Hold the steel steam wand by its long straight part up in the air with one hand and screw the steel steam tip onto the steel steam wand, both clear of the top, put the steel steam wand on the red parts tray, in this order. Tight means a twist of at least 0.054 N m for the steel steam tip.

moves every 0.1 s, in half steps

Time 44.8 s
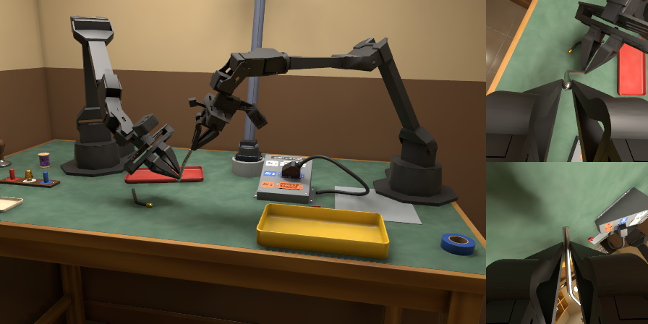C516 R462577489578560481556448565007 L473559479456589509484483597012

L493472502452588515500
L493472502435620519500
L493470502430632519500
L493470502427634519500
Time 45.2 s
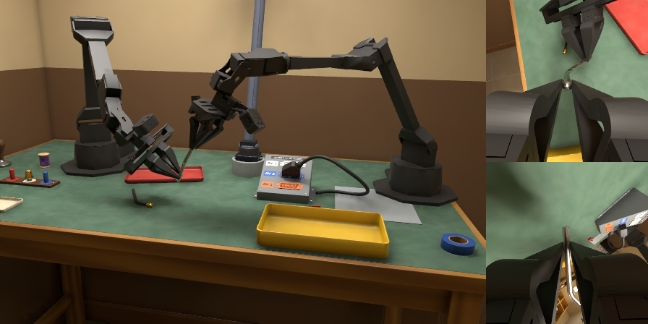C516 R462577489578560481556448565007 L472559479455589508548516586012

L493470502427636519500
L493468502426638520500
L492468503426638520500
L492468503426636520500
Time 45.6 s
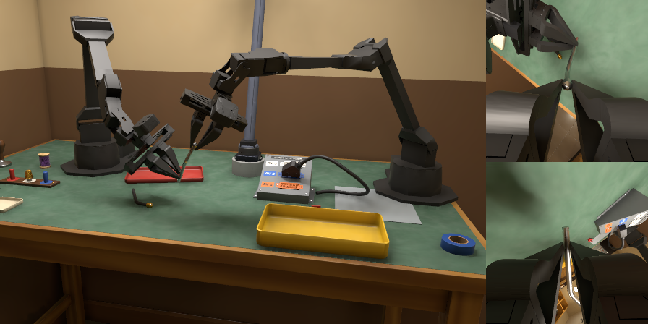C516 R462577489578560481556448565007 L472559478455589508589544514012

L493466504427636519500
L493466504424636519500
L494466506424636519500
L496466504424638519500
